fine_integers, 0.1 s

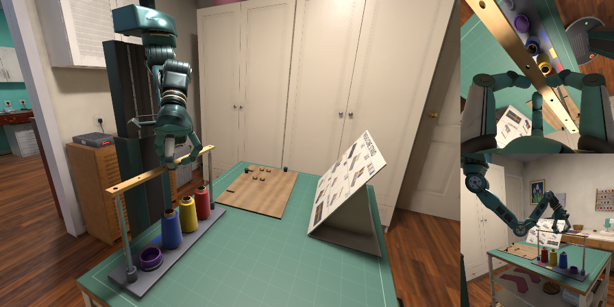R 442 -299 234, -1 0 -100, -54 84 0, 26, tips 0 -20 135, 21 12 136, -17 10 134. Base. Camera 838 -670 452, -50 80 -32, 85 53 0
44231,-29943,23444,8730,-30077,10,2627,0,-2038,13475,2127,1228,13565,-1677,968,13441,0,0,0

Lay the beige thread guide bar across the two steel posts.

44237,-29958,23225,8730,-30075,9,1136,0,-1763,13302,1198,711,13142,-1162,675,13106,0,0,-1
